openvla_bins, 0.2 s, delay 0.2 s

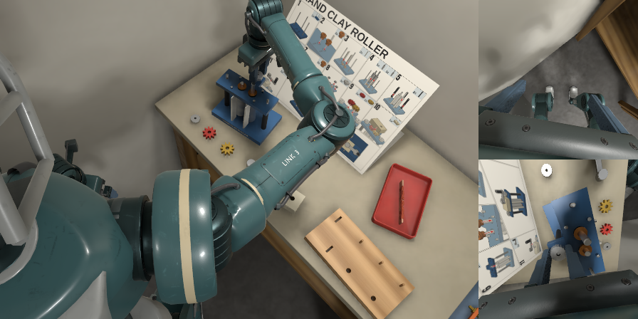R 48 -220 1027, -2 45 89, -69 64 -34, 26. L -376 86 1018, -1 29 96, 99 13 -3, 110. Base. Camera 981, 3 -45 -89

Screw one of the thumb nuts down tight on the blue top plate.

128 128 129 128 119 111 94 128 128 128 128 128 128 255 128 128 128
